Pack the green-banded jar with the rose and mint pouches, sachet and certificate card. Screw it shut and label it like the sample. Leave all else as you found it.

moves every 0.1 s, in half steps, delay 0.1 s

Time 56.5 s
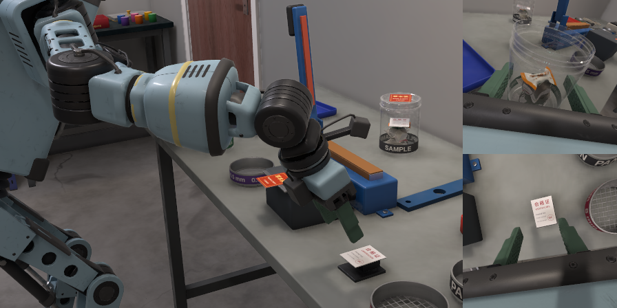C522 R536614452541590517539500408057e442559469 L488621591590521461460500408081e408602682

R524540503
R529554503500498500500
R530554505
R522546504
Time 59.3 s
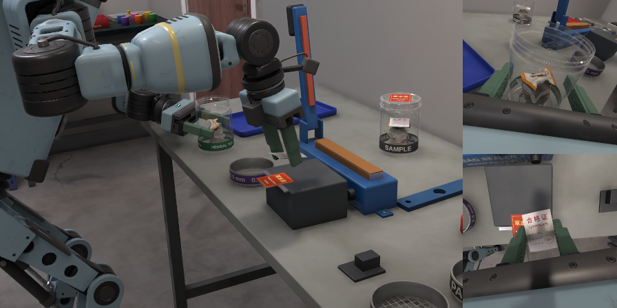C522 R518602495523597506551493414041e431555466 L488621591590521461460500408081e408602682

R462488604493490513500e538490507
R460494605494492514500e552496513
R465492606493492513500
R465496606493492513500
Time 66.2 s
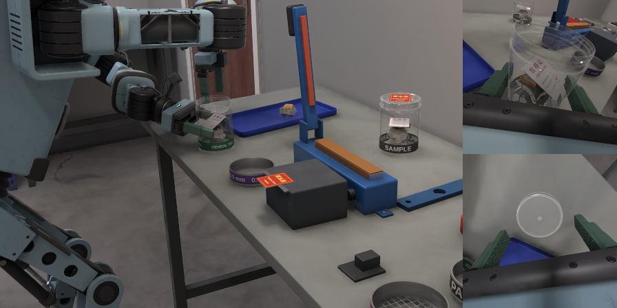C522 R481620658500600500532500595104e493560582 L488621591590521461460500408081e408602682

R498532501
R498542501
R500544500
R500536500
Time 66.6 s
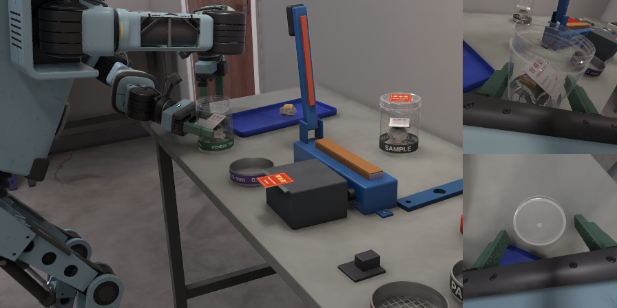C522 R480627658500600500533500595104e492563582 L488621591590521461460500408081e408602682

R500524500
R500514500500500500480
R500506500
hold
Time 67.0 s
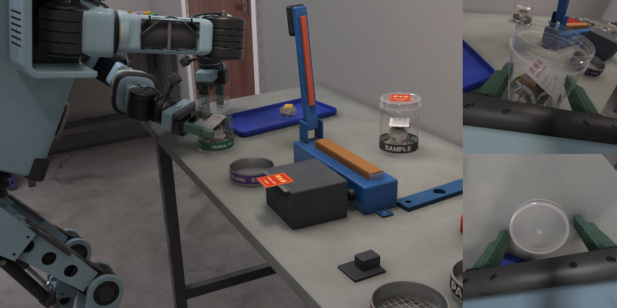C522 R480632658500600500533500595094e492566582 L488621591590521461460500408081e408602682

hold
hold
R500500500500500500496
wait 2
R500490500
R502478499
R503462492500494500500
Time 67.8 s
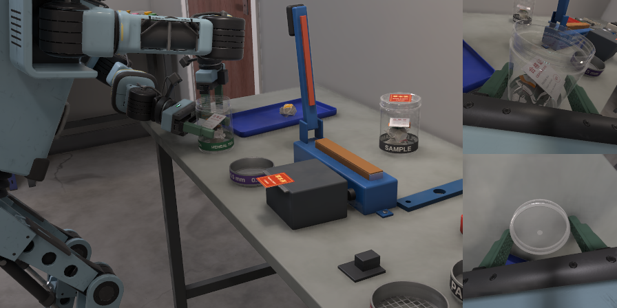C522 R480631658500600500533500595087e492566582 L488621591590521461460500408081e408602682

R504450482500486500500
R506442463500470500500
R507440444501454502500
R511442426501440502500
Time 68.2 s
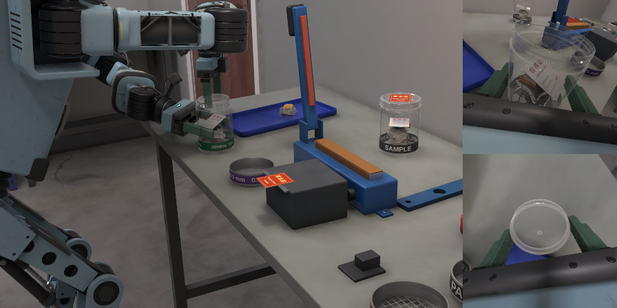C522 R481621654501600500521500598087e494561578 L488621591590521461460500408081e408602682

R514446414498432501500
R513446409498428501500
R511446409498426501500
R513446408499424503500e507466410
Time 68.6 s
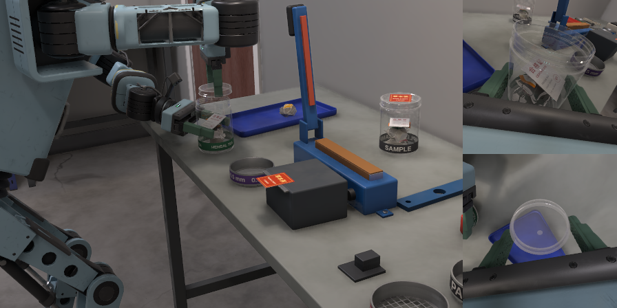C522 R484609637500600500473500596087e499554561 L488621591590521461460500408081e408602682

R512450406499424503500
R507456406498424501500
R504466405500426500500
R497480404500426500500
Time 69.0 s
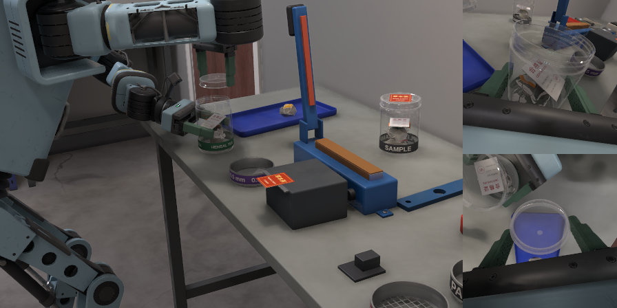C522 R486599617500600500426500567087e500548540 L488621591590521461460500408081e408602682

R493492404498428501500
R489508420498440501500
R489520440499456503500
R494522467498476501500e488504468
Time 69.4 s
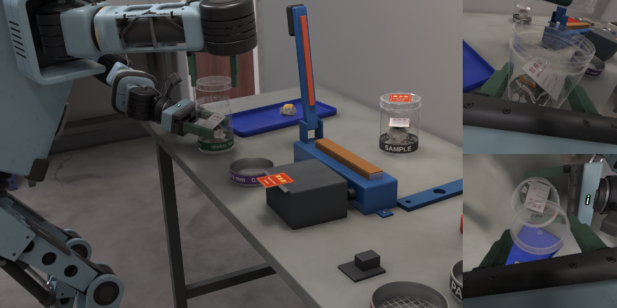C522 R485597597500600500403500522087e496549521 L488621591590521461460500408081e408602682

R499518489500490500500
hold
R500504500
hold
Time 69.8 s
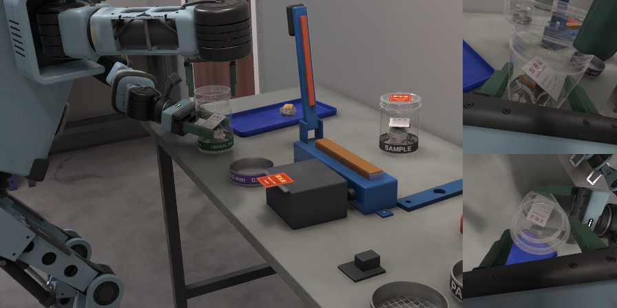C522 R484600593500600500401500511087e494550516 L488621591590521461460500408081e408602682

hold
R502506499
R502510499500502500500
R500514500
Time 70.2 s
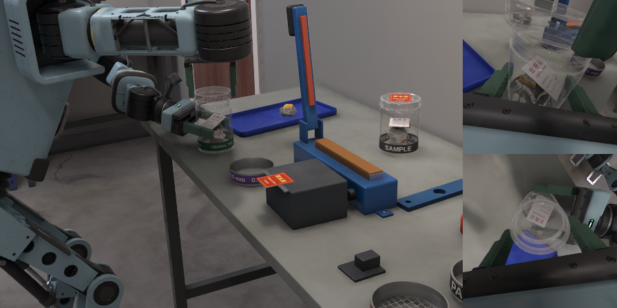C522 R484601593500600500401500511087e494550516 L488621591590521461460500408081e408602682

R500514500
R500510500
R500510500
hold
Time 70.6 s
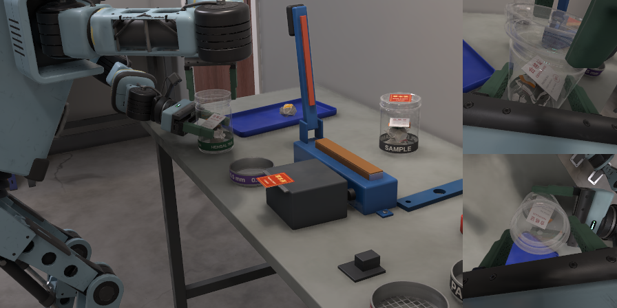C522 R484603593501600499401501512087e494551516 L488621591590521461460500408081e408602682

R500510500
hold
hold
R500508500502544499500
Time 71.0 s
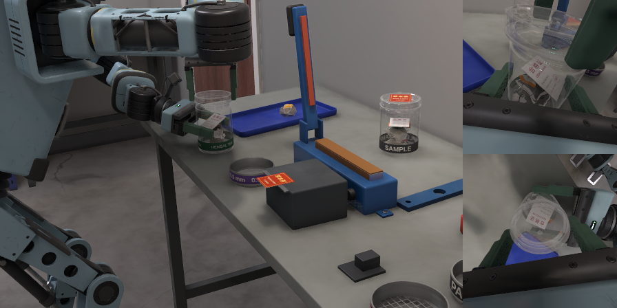C522 R484603593500600499401500512087e494551517 L488621591590521461460500408081e408602682

R500508500502590499500
R500508500501610497500e499498494
R500506500498610501500e501494502
R500506500498610501500
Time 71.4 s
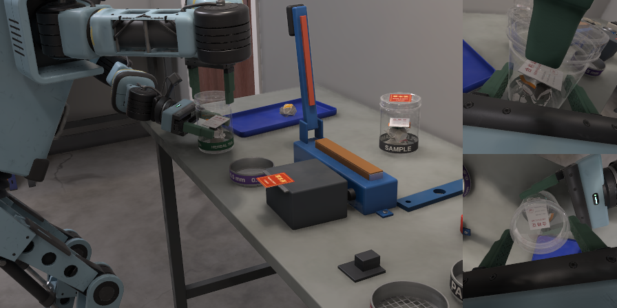C522 R484603593501600500426501567087e494551516 L488621591590521461460500408081e408602682

R500506500498612501500
R500506500498612501500
R501506502499610503500e500498500
R501506502501610502500
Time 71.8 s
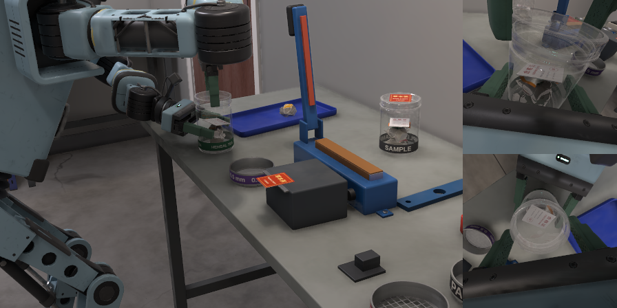C522 R484603593501600500497501600087e494551516 L488621591590521461460500408081e408602682

R501506502500612500500
R500506500500612500500
R501506502500610500500e500500500
R501506502502610499500
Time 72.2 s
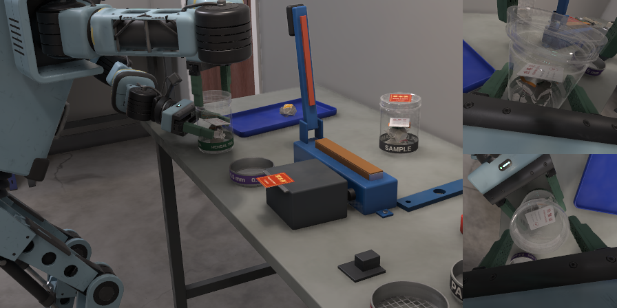C522 R484603593501600499571500571087e494551516 L488621591590521461460500408081e408601682

R501506502502612499500
R501506502503612501500e498500496
R501504502502610499500
R501504502501610497500
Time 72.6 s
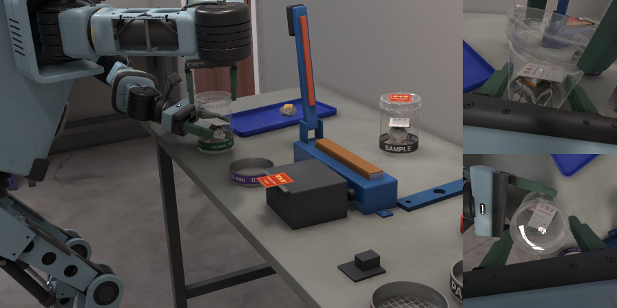C522 R484604593500600499600500497087e494551516 L488621591590521461460501408081e408601682

R501504502501610497500
R503504501501610497500e498496496
R503504501501612497500
R503504501498612496500
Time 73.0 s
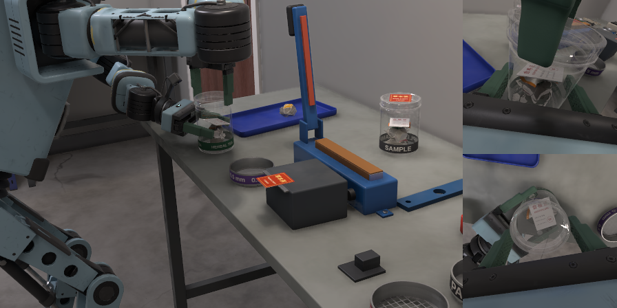C522 R484604593499600500567500426087e494551516 L488621591590520461460500408081e408602682

R501502502498610496500
R502502499498610496500e501496502
R502504499498610496500
R502502499497610499500
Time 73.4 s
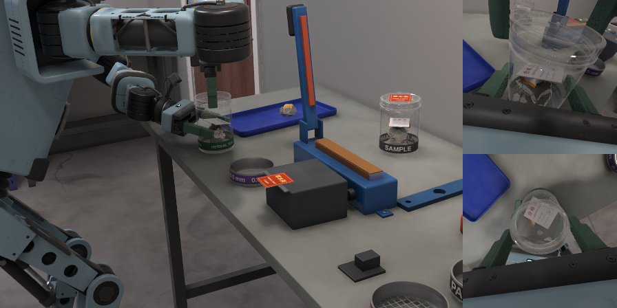C522 R484604593499600501492501400087e494551516 L488621591590520461460500408081e407602682

R502502499497610499500
R500502500496610500500e503496505
R500502500496602500500
R500502500496566500500
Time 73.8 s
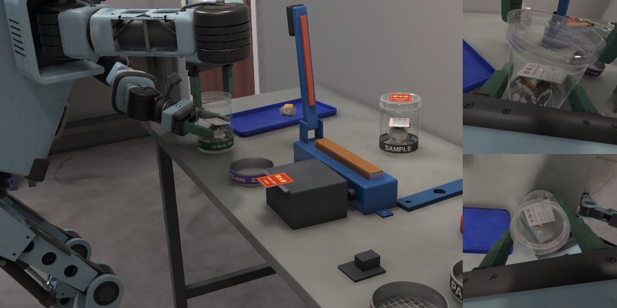C522 R484604593500600501423501437087e493551515 L488621591590520461460499408081e408602683

R500502500496526502510
hold
R500502500498492501500
R500500500500452500500
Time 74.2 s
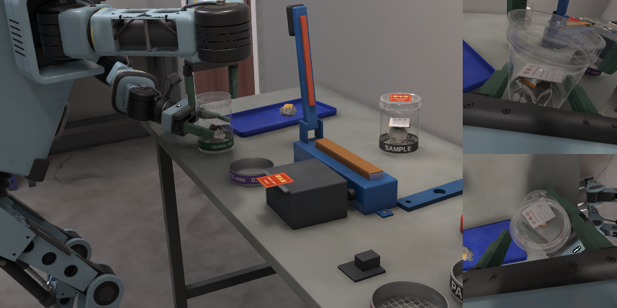C522 R484604593500600500412500453097e494551516 L488621591590521461460501408081e408602682

R502500499500412500500e500496500
R502500499500394500500
R500500500500390500500
R500500500501390502500
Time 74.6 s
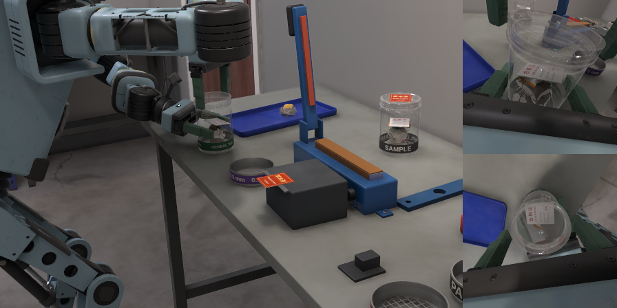C522 R484604593500600500456500410097e494551516 L488621591590521461460501408081e408602682

R500500500501390502500e500498500
R500500500500390500500
R500500500500390500500
R500500500501390502500
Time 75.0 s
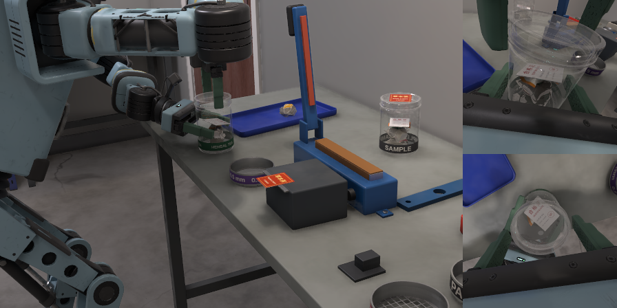C522 R484604593500600500536500407097e494551516 L488621591590521461460501408081e408602682

R502500499501390502500e499496498
R502500499501388502500
R500500500502388499500
R500500500503390501500
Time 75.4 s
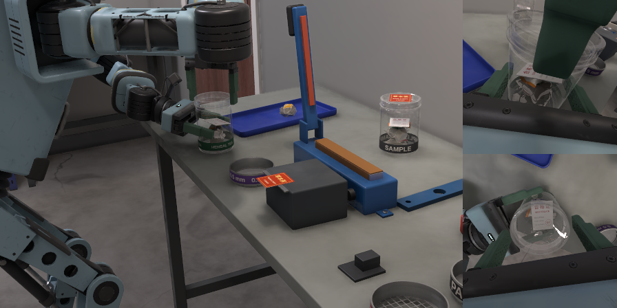C522 R484604593500600500593500463097e494551516 L488621591590521461460500408081e408601682

R500500500501390502500e500498500
R500500500500390500500
R500500500500390500500
R499500498501390502500e500498500
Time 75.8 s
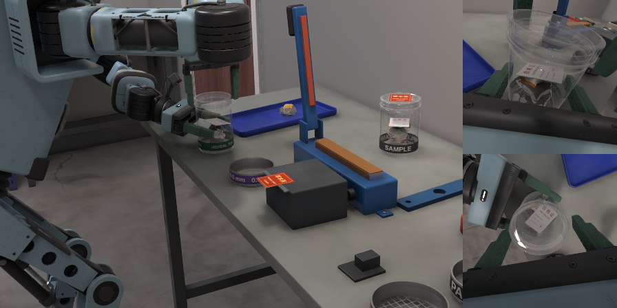C522 R484604593500600500591500542097e494551516 L488621591590521461460500408081e408601682

R500500500501390502500
R502500499501390502500
R500498500501388502500
R500500500500390500500e500496500
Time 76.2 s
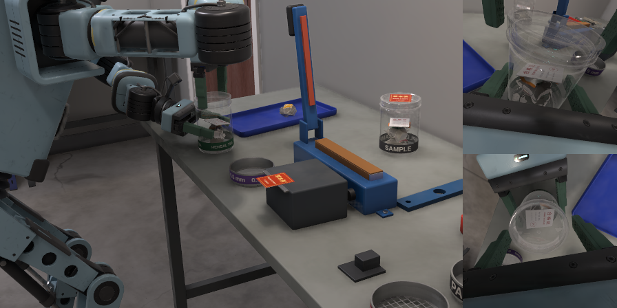C522 R484604593500600500531500595097e494552516 L488621591590521461460500408081e408602682

R500500500502390499500
R500500500501390502500
R500502500501390502500
R503500501500390500500e501496502
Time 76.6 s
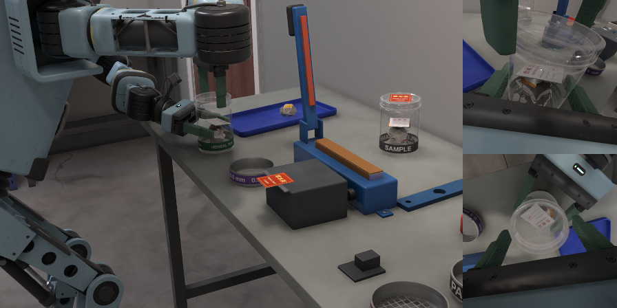C522 R484604593500600500452500588097e494552516 L488621591590521461460501408081e408601682

R502500499500388500500
R500500500501390502500
R500500500501398502486
R500500500500436500500
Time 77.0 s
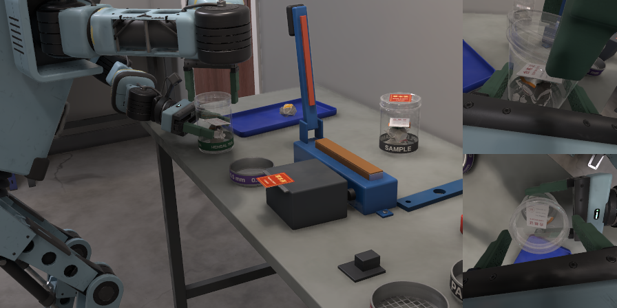C522 R484604593500600500403500526097e494552516 L488621591590521461460500408081e408601682

R500500500500476500500
hold
hold
hold
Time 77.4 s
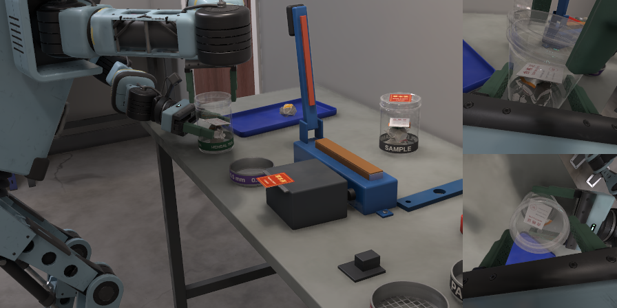C522 R484604593500600500400500507087e494552516 L488621591590521461460500408081e408601682

R502502499499544498500e501492497
R502502499499592498500
R502502499499612498500
R500502500499612498500
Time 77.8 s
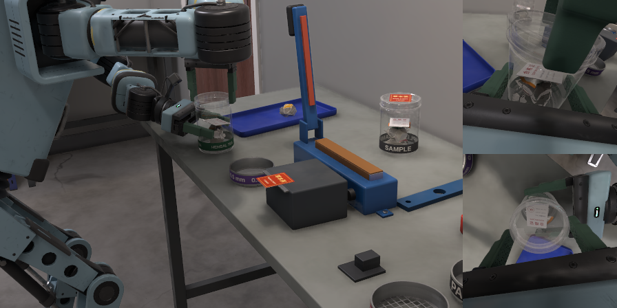C522 R484604593500600500412500548087e494551516 L488621591590521461460500408081e408602682

R500502500499612498500e500496500
R500502500497612499500
R500502500497612499500
R500502500497612499500
